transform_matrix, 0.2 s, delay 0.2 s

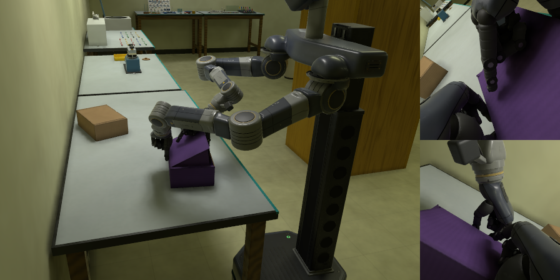R 458 -33 109, 20 13 -97, 98 -6 20, 69, tips 15 -9 123, 15 106 123, 6 44 74, -10 40 66, -22 39 59. L 562 -20 66, 0 0 -100, 7 100 0, 7, tips 15 -31 124, 15 -61 125, 7 -44 74, -10 -41 66, -22 -39 59. Base. Camera 670 1187 677, -20 -89 -41, -98 21 2
right matrix: 0.034 0.978 0.204 0.458 0.989 -0.063 0.134 -0.033 0.144 0.197 -0.970 0.109; gripper: 0.069; thumb: 0.015 -0.009 0.123; index: 0.015 0.106 0.123; middle: 0.006 0.044 0.074; ring: -0.010 0.040 0.066; little: -0.022 0.039 0.059
left matrix: -0.998 0.066 -0.001 0.562 0.066 0.998 -0.003 -0.020 0.001 -0.003 -1.000 0.066; gripper: 0.007; thumb: 0.015 -0.031 0.124; index: 0.015 -0.061 0.125; middle: 0.007 -0.044 0.074; ring: -0.010 -0.041 0.066; little: -0.022 -0.039 0.059
base: 0.000 0.000 0.000

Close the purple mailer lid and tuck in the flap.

right matrix: 0.047 0.988 0.150 0.444 0.988 -0.068 0.138 -0.033 0.147 0.142 -0.979 0.098; gripper: 0.068; thumb: 0.015 -0.008 0.123; index: 0.015 0.106 0.124; middle: 0.007 0.044 0.074; ring: -0.010 0.041 0.066; little: -0.021 0.039 0.060
left matrix: -0.998 0.068 -0.001 0.561 0.068 0.998 -0.004 -0.021 0.001 -0.004 -1.000 0.066; gripper: 0.000; thumb: 0.016 -0.045 0.120; index: 0.018 -0.049 0.121; middle: 0.007 -0.044 0.069; ring: -0.010 -0.041 0.061; little: -0.021 -0.039 0.056
